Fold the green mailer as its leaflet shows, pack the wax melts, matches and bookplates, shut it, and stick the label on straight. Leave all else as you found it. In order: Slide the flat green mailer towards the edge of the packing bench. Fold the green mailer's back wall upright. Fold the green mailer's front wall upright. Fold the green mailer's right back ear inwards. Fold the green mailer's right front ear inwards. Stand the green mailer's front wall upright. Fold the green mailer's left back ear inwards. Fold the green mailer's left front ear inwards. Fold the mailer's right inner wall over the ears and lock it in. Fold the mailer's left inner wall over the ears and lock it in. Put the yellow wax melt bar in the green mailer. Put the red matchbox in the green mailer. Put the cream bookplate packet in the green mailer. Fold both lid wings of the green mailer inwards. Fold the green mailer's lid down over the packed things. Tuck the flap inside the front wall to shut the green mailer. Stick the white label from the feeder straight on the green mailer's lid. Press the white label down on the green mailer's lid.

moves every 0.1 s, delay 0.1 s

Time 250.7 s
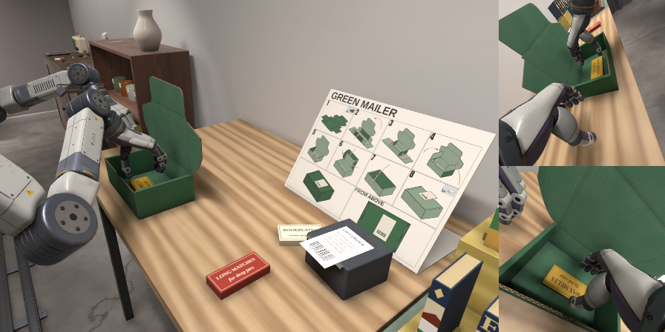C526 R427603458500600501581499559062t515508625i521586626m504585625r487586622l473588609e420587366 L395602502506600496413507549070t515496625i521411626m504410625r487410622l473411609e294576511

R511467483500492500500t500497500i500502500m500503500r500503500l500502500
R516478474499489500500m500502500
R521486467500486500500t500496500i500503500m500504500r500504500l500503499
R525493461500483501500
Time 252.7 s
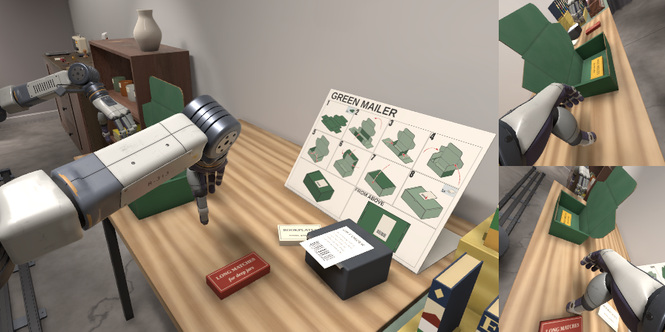C526 R477592393500600500474500597083t515498625i522596626m504596625r487596622l473597606e430552312 L395602502506600496413507549070t515496625i521411626m504410625r487410622l473411609e294576511

R528506474500481500500
R525505476500482500500
R523504478500483500500
R519503482499486499500
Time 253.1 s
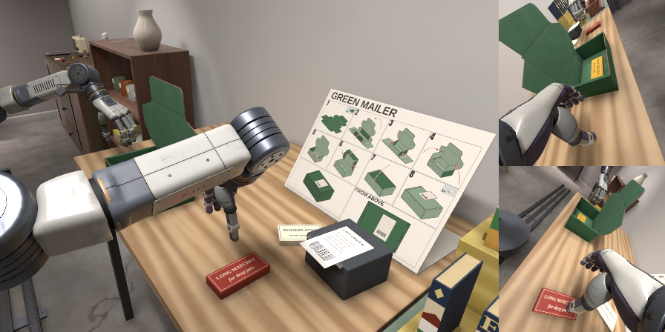C526 R488594383499600501451499587083t515498625i522596626m504596625r487596622l473597606e435553320 L395602502506600497413507549070t515496625i521411626m504410625r487410622l473411609e294576511

R515502485499490499500
R510501490499494499500
R507501494500496500500
R503501497
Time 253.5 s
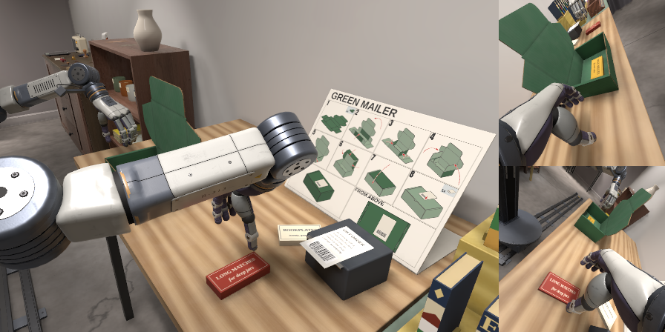C526 R494595377500600500440500580083t515498625i522596626m504596625r487596622l473597606e439552326 L395602502506600496413507549070t515496625i521411626m504410625r487410622l473411609e294576511

hold
R500500500
hold
hold
R500514499m500499500r500498500l500498501
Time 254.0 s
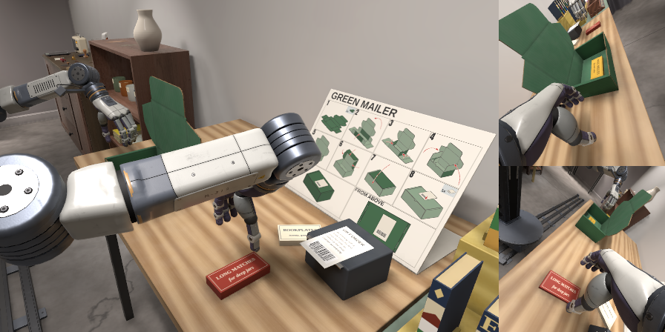C526 R494595377500600501439499579083t515498625i522596626m504596625r487596622l473597606e439552327 L395602502506600496413507549070t515496625i521411626m504410625r487410622l473411609e294576511

R501528498t501505501i499498500m500498500r500495500l500495502
R501536498t500503500i500496500m500495500r500496500l500496502
R501533499i500496500m500495500r500496500l500497501
R500530499i500496500m500495500r500496500l500497501
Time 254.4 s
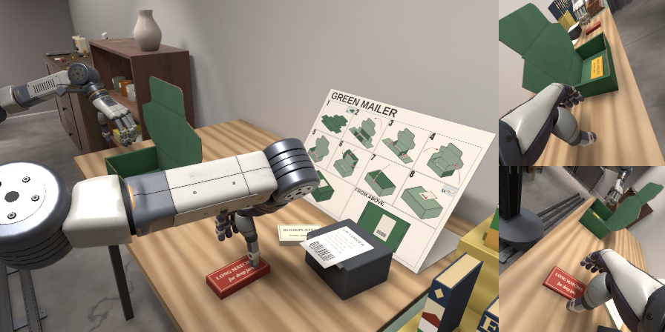C526 R495606376500600501439499579077t515501625i521593626m504592625r487592622l473593608e439555329 L395602502506600496413507549070t515496625i521411626m504410625r487410622l473411609e294576511

R500527499t500507499i500496500m500495500r500496500l500496501
R500522500t500502500i500496500m500496500r500496500
R500518501t500503500i500496500m500497500r500497500l499500500
R500513500i500501500m499500500
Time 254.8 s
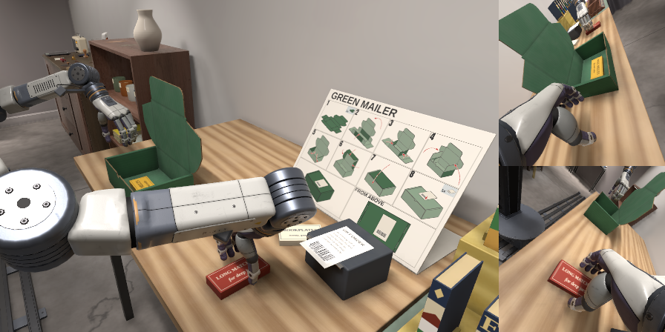C526 R494616376500600501439499579068t515505625i521588626m504587625r487587622l474586610e438558332 L395602502506600496413507549070t515496625i521411626m504410625r487410622l473411609e294576511

R500508500t500505500i500499500m500499500
R500504500t500503500i500498500
Rt500503500
Rt500502500m500498500
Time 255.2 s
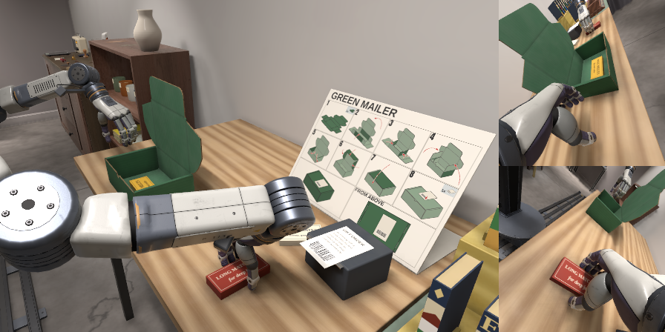C526 R495619376500600500439500579064t515507625i521586626m504586625r487586622l473586610e438560333 L395602502506600496413507549070t515496625i521411626m504410625r487410622l473411609e294576511

Rt500503500i500496500m500495500r500495500l499501499
Rt500503500m500495500l499500499
Rt500503500i500496500m500495500r500495500l499501499
Rt500503500i500495500m500495500r500495500l499502499
Rt500503500m500495500r500495500l499503498
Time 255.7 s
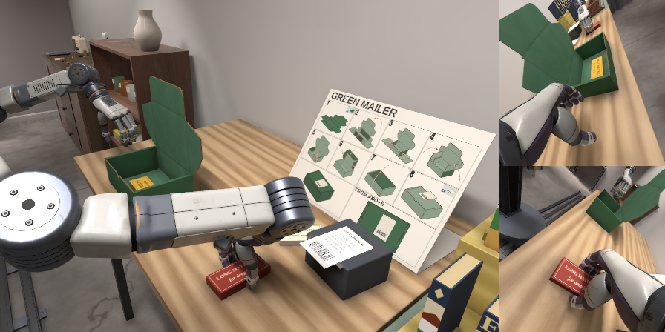C526 R495619376500600500439500579056t515511625i521582626m504581625r487581622l473583611e438560333 L395602502506600496413507549070t515496625i521411626m504410625r487410622l473411609e294576511

Rt500504500i500495500m500495500r500495500l499503498
Rt500499500i500495500m500499500r500495500l499508498
Ri500494500r500494500
Rt500503499i500499499m500499499r500499500
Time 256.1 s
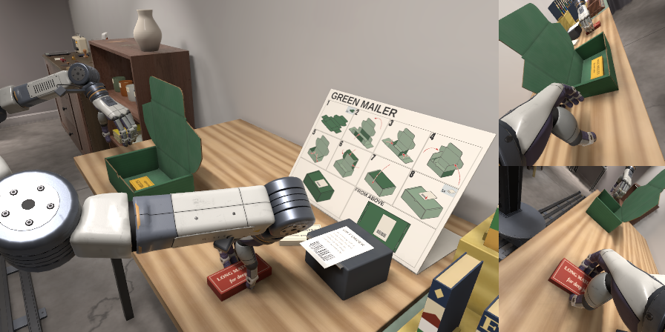C526 R495619376500600500439500579050t515511625i521577626m504577626r487576622l473584611e438560333 L395602502506600496413507549070t515496625i521411626m504410625r487410622l473411609e294576511

Rt501511499i500498499m500497499r500499500
Rt501517498i500497499m500496499r500499499
Ri500494500
Ri500493499m500495499
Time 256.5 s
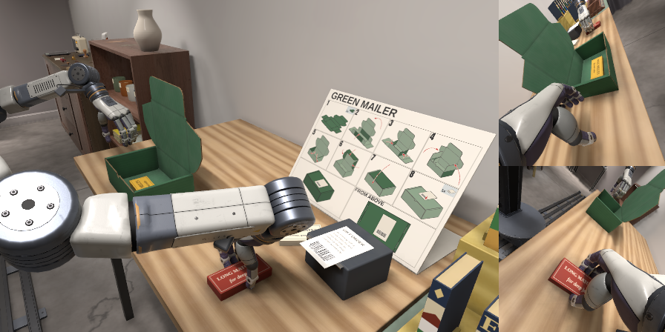C526 R495619376500600500439500579049t516512624i521577625m504576625r487575622l472590609e438560333 L395602502506600496413507549070t515496625i521411626m504410625r487410622l473411609e294576511

Rt499513499i500492499r500498500
hold
hold
R500481500
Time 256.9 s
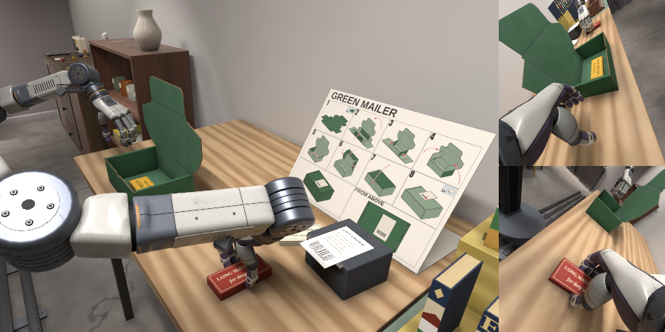C526 R495619376500600500439500579048t515513624i521576625m504576625r487575622l472590609e438560333 L395602502506600496413507549070t515496625i521411626m504410625r487410622l473411609e294576511

R500462500
R498453502500501499500e501484482
R493460505500504500500
R489468510500508500500
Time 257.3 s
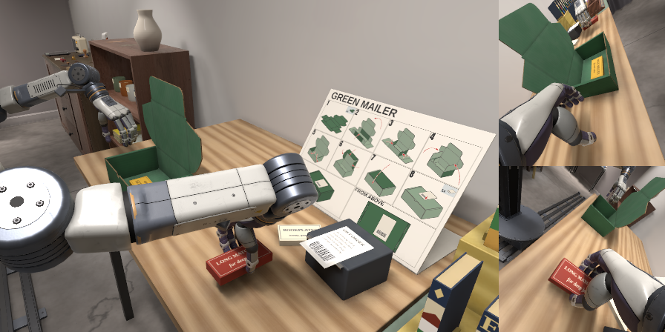C526 R494607376500600500439500580048t515513624i521576625m504576625r487575622l472590609e438556329 L395602502506600496413507549070t515496625i521411626m504410625r487410622l473411609e294576511

R485475515500511500500
R480483520500515500500
R476489523500517501500
R474492525500519501500
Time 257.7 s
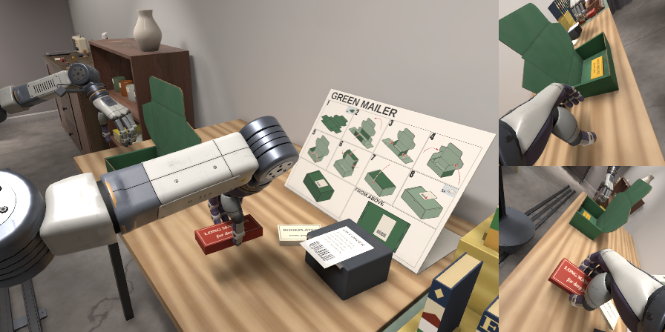C526 R489597382501600500452501588048t515513624i521576625m504576625r487575622l472590609e435554320 L395602502506600496413507549070t515496625i521411626m504410625r487410622l473411609e294576511

R473493526500520500500
R473494526500520500500
R472494526501520500500
R472494526501520500500
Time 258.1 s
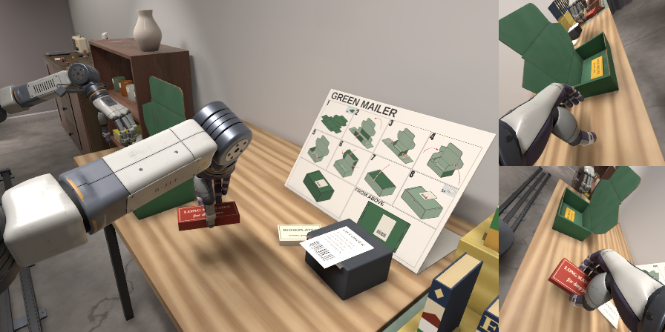C526 R478594392500600499477501597048t515513624i521576625m504576625r487575622l472590609e430552312 L395602502506600496413507549070t515496625i521411626m504410625r487410622l473411609e294576511

R472493526501520500500e495491489
R473493526501520500500
R474494527500520500500
R473495529500520501500
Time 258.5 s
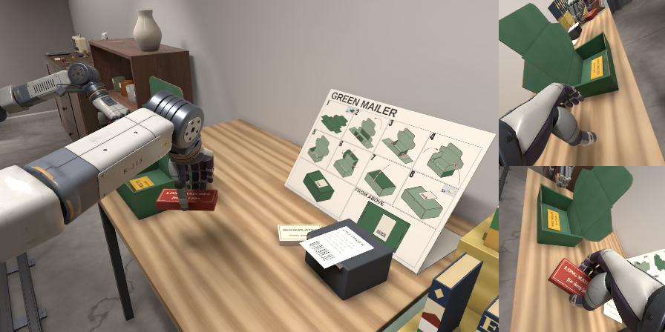C526 R467591403501600500505500600048t515513624i521576625m504576625r487575622l472590609e428550308 L395601502506600496413507549070t515496625i521411626m504410625r487410622l473411609e294576511

R473495531501520501500
R472497534501519500500
R472498538500519500500
R472500541500518500500
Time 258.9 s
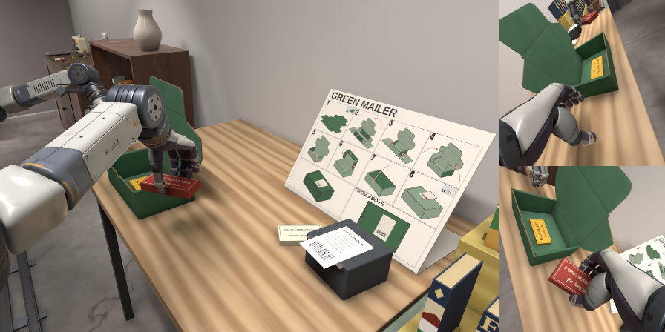C526 R456589415500600500531500595048t515513624i521576625m504576625r487575622l472590609e429555313 L395602502506600496413507549070t515496625i521411626m504410625r487410622l473411609e294576511

R473501543500518500500 L500500501
R472501545500518500500
R472500546500518500500
R472501545500518500500
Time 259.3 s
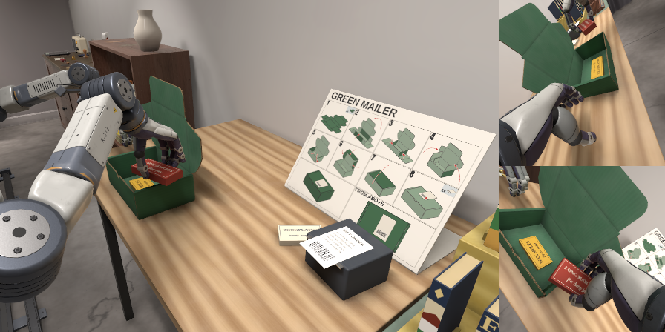C526 R444590432500600500554500584048t515513624i521576625m504576625r487575622l472590609e432570333 L395601502506600497413507549070t515496625i521411626m504410625r487410622l473411609e294576511

R472502544500518500500
R473505541500516500500t499514498r501497499
R477510536500514499500
R482519528500511499500
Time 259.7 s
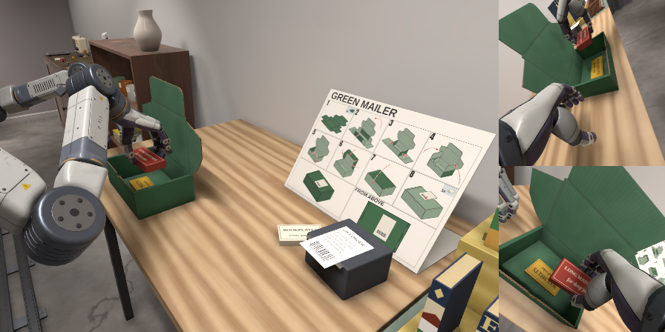C526 R433590450500600500573500569048t515513624i521576625m504576625r487575622l472590609e429579359 L395602502506600497413507550070t515496625i521411626m504410625r487410622l473411609e294576511

R488527520500508500500
R493537510500504500500r500499500
R497541504
R499537500
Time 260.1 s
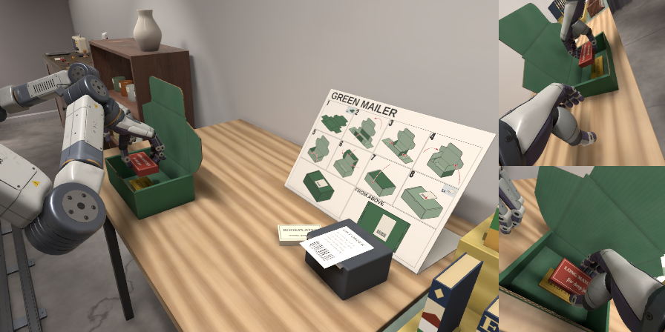C526 R427601459500600500581500559048t515513624i521576625m504576625r488575622l472590609e423584368 L395602502506600496413507549070t515496625i521411626m504410625r487410622l473411609e294576511

R501528499e495505491
R501518500e498502494
R501511500500501500500t500510499i500495499m500496499e499501497
R500505500t500503500i500498500m500499500r500499500
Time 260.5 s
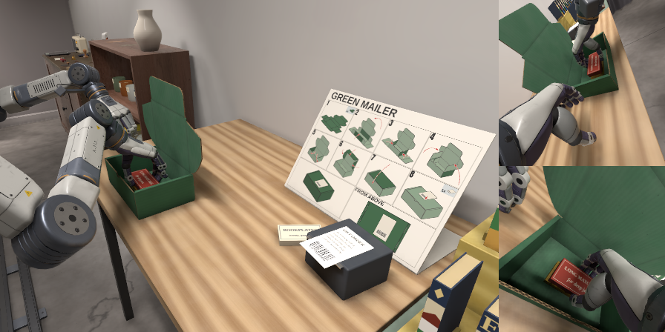C526 R427613459500600500581500559048t515513624i521576625m504576625r488575622l472590609e420587364 L395602502506600496413507549070t515496625i521411626m504410625r487410622l473411609e294576511

Rt500499500i500501500m500501500r500501500l500501500
Rt500497500i500504500m500504500r500504500l500503499
Rt500495500i500505500m500505500r500506500l500505498
Rt500494500i500509500m500509500r500510500
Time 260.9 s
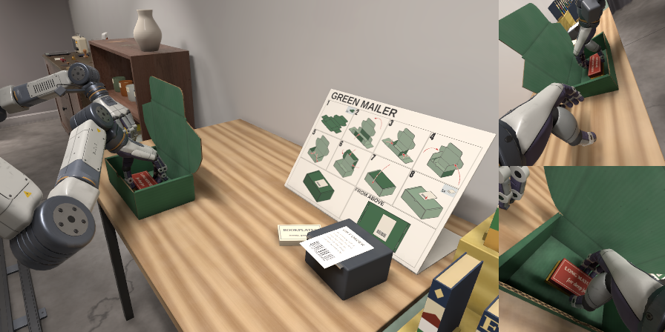C526 R427614459500600500581500559052t515511624i521578625m504577625r488577622l472591609e420587364 L395601502506600496413507549070t515496625i521411626m504410625r487410622l473411609e294576511

Rt500498500i500507500l500501500
Ri500504500l500497501
Rl500494502
hold
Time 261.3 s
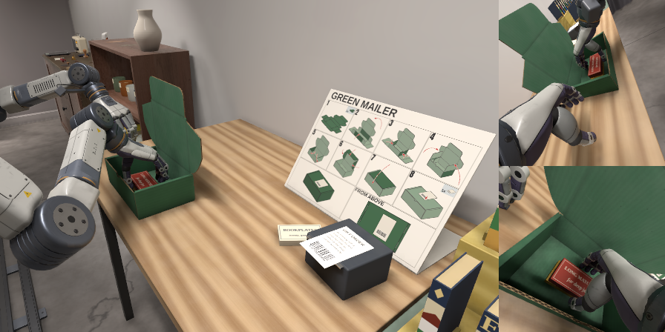C526 R427614459500600500581500559064t515507624i521586625m504586625r488586622l472593608e420587364 L395602502506600496413507549070t515496625i521411626m504410625r487410622l473411609e294576511

hold
R500479500
R500460499l500501500
R503451497500499500500
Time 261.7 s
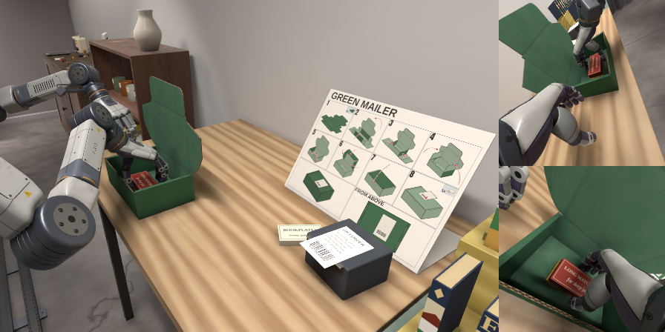C526 R427612459500600500581500559064t515507624i521586625m504586625r488586622l472588609e420587365 L395602502506600496413507549070t515496625i521411626m504410625r487410622l473411609e294576511

R506458492499498500500t500499500i500502500m500502500r500502500l500501500
R512466484499496499500l500501500
R517474477499495498500t500497500i500503500m500503500r500503500l500502499e518485480
R523483469499493498500
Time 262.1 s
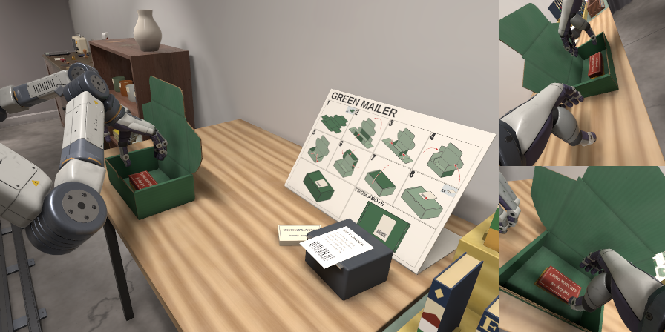C526 R430594456501600500579500561066t515507624i521587625m504587625r488588622l472590609e425582367 L395602502506600496413507549070t515496625i521411626m504410625r487410622l473411609e294576511

R528489464499492498500t500496500i500504500m500503500r500504500l500504499
R530494459498491497500r500503500
R530495459498491497500t500496500i500504500m500504500r500504500l499506498
R530496458498490497500
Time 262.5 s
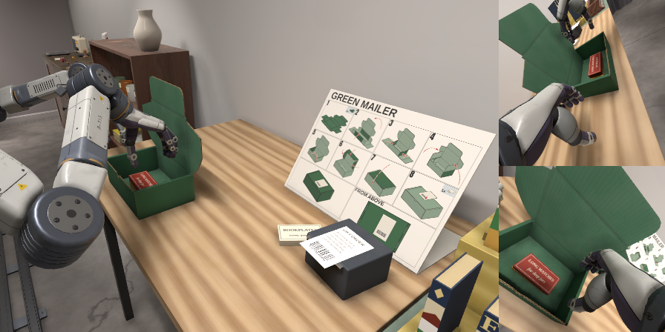C526 R440589442505600498572498569073t515503624i521591625m504590625r488592622l473590609e431576350 L395601502506600496413507549070t515496625i521411626m504410625r487410622l473411609e294576511

R531496459499490497500t500496500i500503500m500504500r500503500l499505498
R531495458499491497500l500503499
R531495459498491497500t500496500i500503500m500504500r500503500l500503498
R532496460498491497500r500503500l500502499
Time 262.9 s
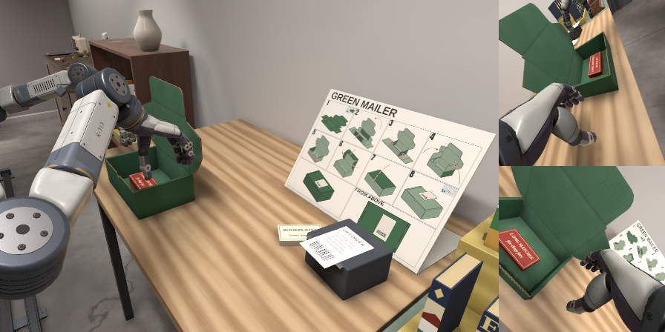C526 R453587425509600497562496578081t514499624i521594626m504594625r487595622l472596607e432566328 L395601502506600496413507549070t515496625i521411626m504410625r487410622l473411609e294576511

R533497463498490497500i500503500m500503500r500503500l500503499
R535499469499490497500t501499500l500501500
R539501475499490497500l500501500
R542504484498489497500
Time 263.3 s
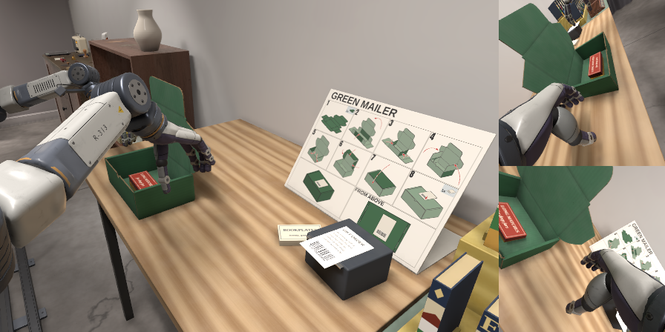C526 R466586410514599496551496586087t515496624i522598625m504598625r487598622l472599605e430552311 L395601502506600496413507549070t515496625i521411626m504410625r487410622l473411609e294576511

R546506491498488496500
R549508497498488496500
R550509499498488496500
R550509501498487495500
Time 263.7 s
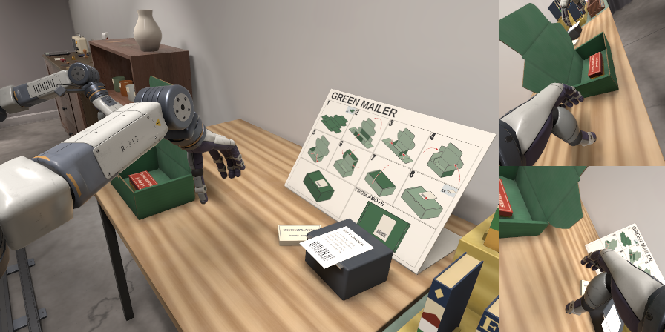C526 R485588405520598497536496593087t515496624i522598626m504598625r487598622l472598606e431550311 L395601502506600496413507549070t515496625i521411626m504410625r487410622l473411609e294576511

R551509501498487495500
R550509501498487495500
R550508500498488495500
R547508500497489495500
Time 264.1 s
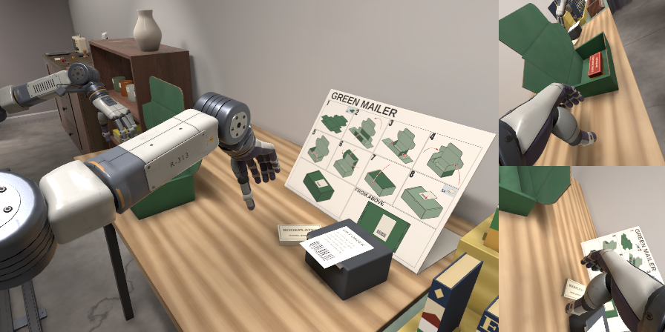C526 R506591406526597498519497598087t515496624i522598626m504598625r487598622l472598606e436555323 L395601502506600497413507549070t515496625i521411626m504410625r487410622l473411609e294576511

R542507500498490496500
R534506500498491497500
R527505500499493497500
R518503500499495497500
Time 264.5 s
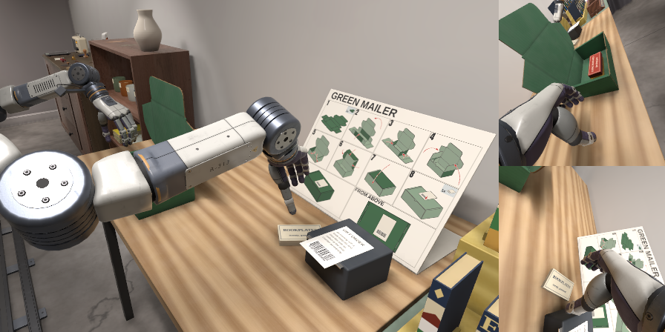C526 R523594406530595500505499600087t515496624i522598626m504598625r487598622l472598606e442555338 L395602502506600497413507549070t515496625i521411626m504410625r487410622l473411609e294576511

R511502499
R505501499499499499500
hold
hold
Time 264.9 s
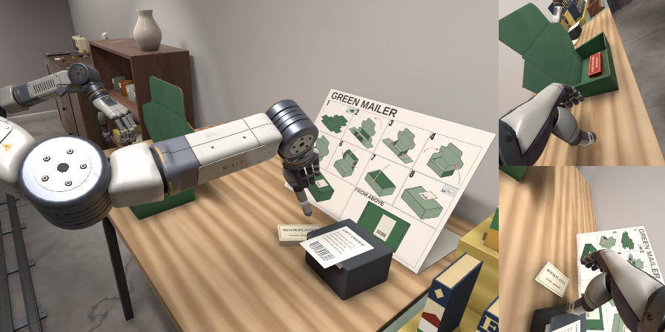C526 R528595406533595500500500600087t515496624i522598626m504598625r487598622l472598606e444553344 L395601502506600496413507550070t515496625i521411626m504410625r487410622l473411609e294576511

hold
R500514500t500504500i499499500m500499500r500498500l500499500
R500528501t500508501i499496500m500498500r500496500l500498501
R500536502t500501500i500499500m500499500l500498501
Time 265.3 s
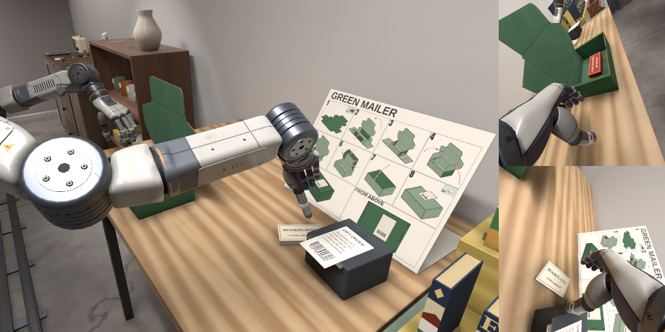C526 R528599406533594500500500600085t515498624i521597626m504598625r487597622l473596607e444554345 L395601502506600496413507549070t515496625i521411626m504410625r487410622l473411609e294576511

R501533502t500505500i500497500m500497500r500495500l499498501
R500530501t500502500i500496500m500495500l500498501
R499526500t500503500m500495500r500496500l500497501
R499522500t500502500i500496500m500495500
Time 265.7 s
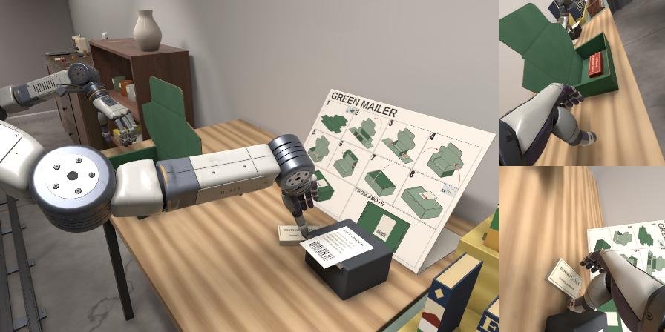C526 R528612407533594500500500600075t515503625i521593626m504594625r488592622l472593608e443558349 L395602502506600496413507549070t515496625i521411626m504410625r487410622l473411609e294576511

R500519500i500499500m500499500r500497500l500498501
R501513501t500507500i500497500m500499500
R501508500t500501500i500499500m500499500
R500503500t500505500i500496500m500497500
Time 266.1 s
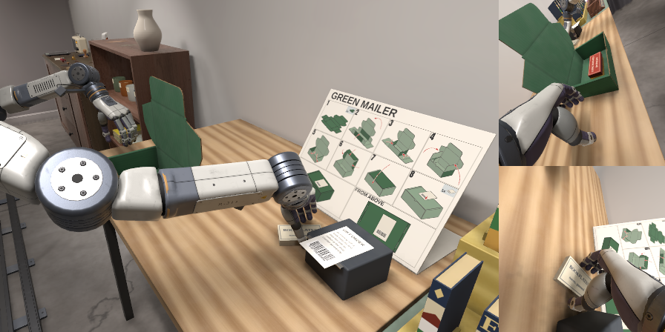C526 R528618407533594500500500600068t515507625i521590626m504591625r488589622l473591609e442560352 L395602502506600496413507549070t515496625i521411626m504410625r487410622l473411609e294576511

Rt500501500i500499500m500499500
Rt500506500i500497500m500498500
Rt500503500i500496500m500495500r500496500l500495500
hold
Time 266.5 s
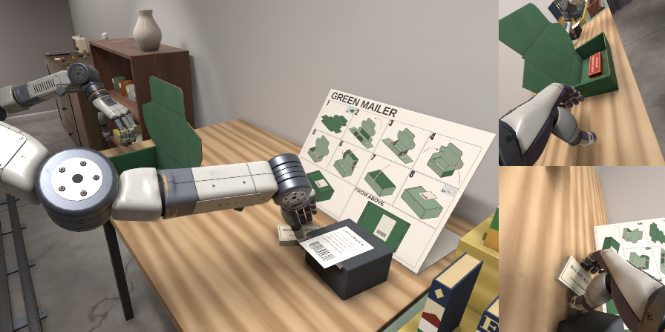C526 R528619407533594500500500600063t515510625i521587626m504589625r488589622l473590609e442560352 L395601502506600496413507549070t515496625i521411626m504410625r487410622l473411609e294576511

Rt499503500i500496500m500495500r500495500l500495500
Ri500496500m500495500r500495500l500495500
Ri500495500m500495500r500495500l500494500
Rt500499500i501500500m501500500r500495500l500496500
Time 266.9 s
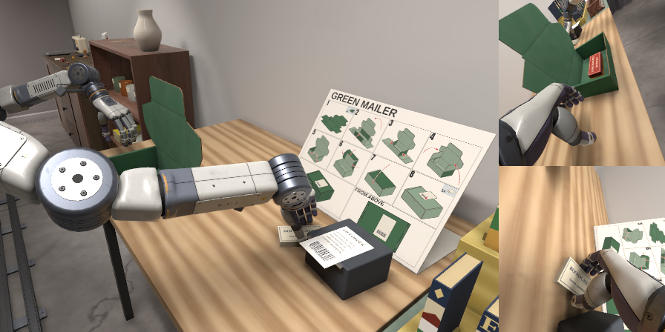C526 R528619407533594500500500600056t515512625i521583626m504583625r488582622l473583609e442560352 L395601502506600496413507549070t515496625i521411626m504410625r487410622l473411609e294576511

Rt501504499i500499500
Rt501510499i500497500m500499500
Rt501514498i499494499m500497499
Rt500511499m500496499
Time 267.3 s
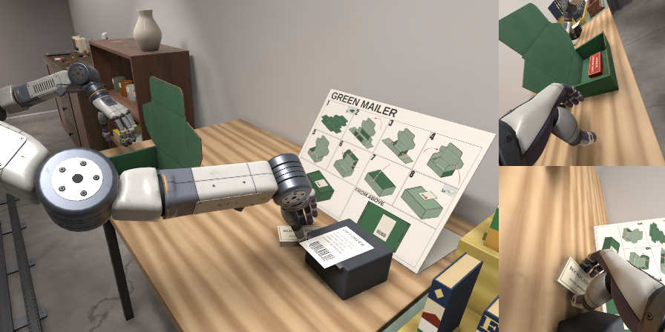C526 R528619407533594500500500600054t515514624i521583626m504583625r488578622l473580609e442560352 L395601502506600496413507549070t515496625i521411626m504410625r487410622l473411609e294576511

Rt500512499i500491499m500494499r500497500l500498500
Rm500493500
Rl500498500
Rm500495500
R500490500
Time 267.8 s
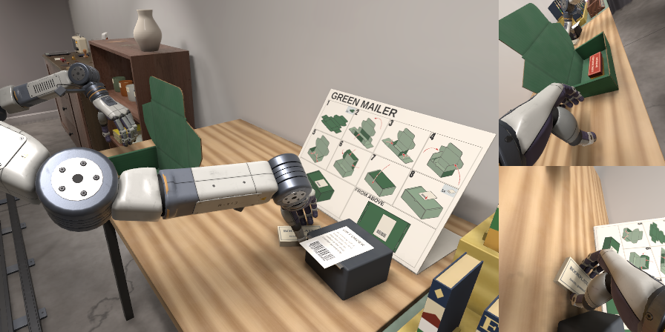C526 R528619407533594500500500600053t515514624i521581625m504581625r488576622l473578609e442560352 L395601502506600496413507549070t515496625i521411626m504410625r487410622l473411609e294576511

R500472500
R498459499
R493456500500502500500e502489476
R486463499500504500500e498492470
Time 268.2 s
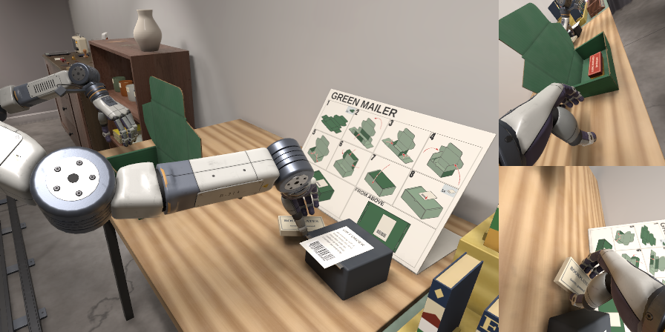C526 R528610407533594500500500600053t515514624i521581625m504581626r488576622l473578609e442558348 L395602502506600496413507549070t515496625i521411626m504410625r487410622l473411609e294576511

R477469499500506500500
R468477499500509501500
R459482500501511501500
R453486500501513500500
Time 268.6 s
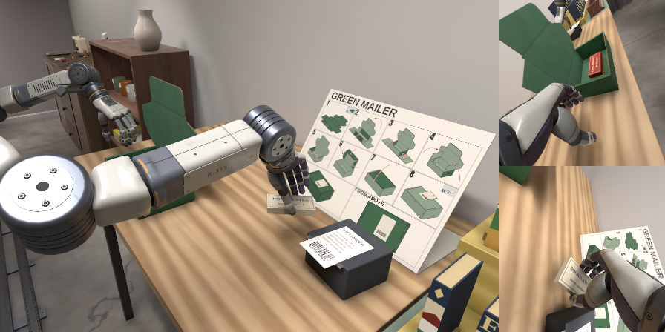C526 R520597406533594497508501600053t515514624i521581625m504581626r488576622l473578609e440556335 L395602502506600496413507549070t515496625i521411626m504410625r487410622l473411609e294576511

R449489500500513500500
R448489500500514501500
R449489500501514501500
R450489501501514501500
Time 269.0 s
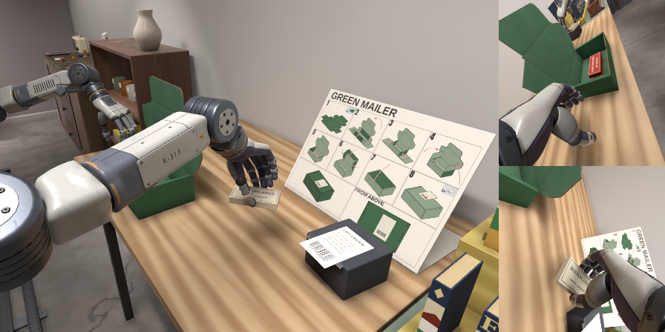C526 R500592406532594491526500597053t515514624i521581625m504581626r488576622l473578609e435554319 L395601502506600496413507549070t515496625i521411626m504410625r487410622l473411609e294576511

R449489501500513501500
R450490503500513501500
R453492506500513500500
R456495513500513500500
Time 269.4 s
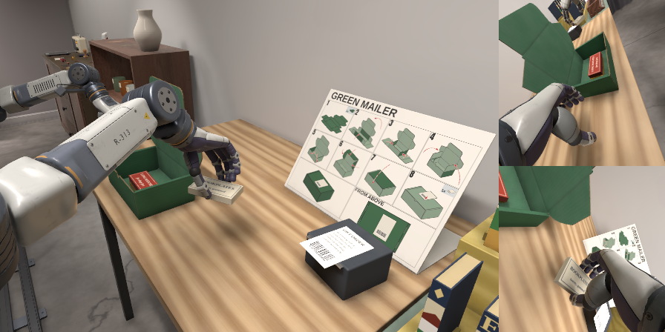C526 R479587406530594486543500590053t515514624i521581625m504581626r488576622l473578609e431551312 L395601502506600496413507549070t515496625i521411626m504410625r487410622l473411609e294576511

R459497521500511501500
R464499529500510501500
R466502535500509500500
R468503540500509500500
